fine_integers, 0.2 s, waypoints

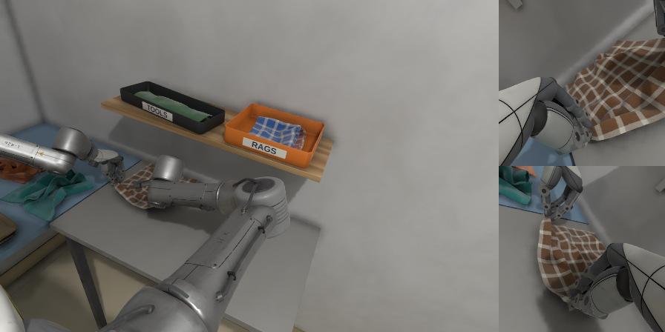R 652 136 62, 0 1 -100, 72 70 1, 0, tips 17 44 134, 25 55 136, 6 56 137, -11 51 132. L 660 346 57, 1 0 -100, -99 11 -1, 0, tips 18 -46 133, 25 -59 135, 7 -58 134, -12 -54 132. Base. Camera 62 -352 752, 78 25 -57, 38 -91 13
65190,13625,6203,-12179,-28921,-149,0,1736,4353,13440,2544,5543,13600,602,5635,13662,-1135,5148,13174,65982,34563,5728,-20859,23400,-148,0,1791,-4587,13262,2523,-5869,13542,660,-5755,13404,-1152,-5402,13162,0,0,0

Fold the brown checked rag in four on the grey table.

62937,12278,7297,-12096,-29049,-300,0,2010,6571,12541,2189,4172,13022,568,4737,13230,-1135,5135,13170,63483,33295,6895,-20619,23567,-420,0,1887,-6163,12605,2307,-4716,13094,614,-5500,13257,-1155,-5488,13164,3,45,7
